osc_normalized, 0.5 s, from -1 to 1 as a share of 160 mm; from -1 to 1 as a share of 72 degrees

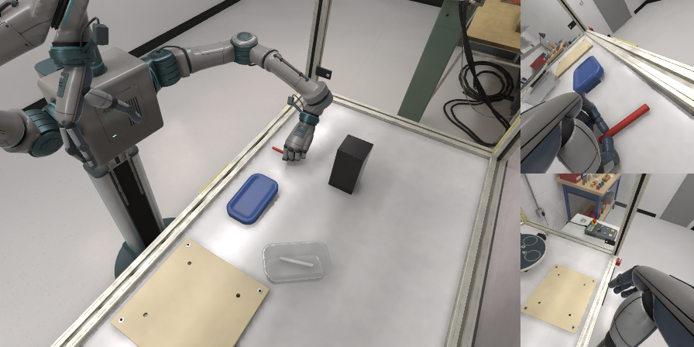R 436 -177 1307, 35 31 -88, 2 -94 -33, 93, tips 15 -10 122, 21 103 119, 4 105 123, -13 105 119, -28 101 98. L 530 313 931, -1 0 -100, -11 99 0, 0, tips 18 -37 104, 19 -57 104, 6 -32 76, -8 -29 69, -17 -30 61. Camera 913 -362 1715, -40 53 -75, 78 62 2

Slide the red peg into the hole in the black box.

[0.000, 0.000, 0.000, 0.000, 0.000, 0.000, -1.00, 0.000, 0.000, 0.000, 0.000, 0.000, 0.000, 0.000, 0.000, 0.000, 0.000, 0.000, 0.000, 0.000, 0.000, 0.000, -0.003, 0.001, 0.040, 0.000, 0.000, 0.000, 1.00, 0.000, 0.000, 0.000, 0.000, 0.000, 0.000, 0.001, -0.008, -0.011, 0.001, -0.002, -0.017, -0.005, -0.006, -0.005]
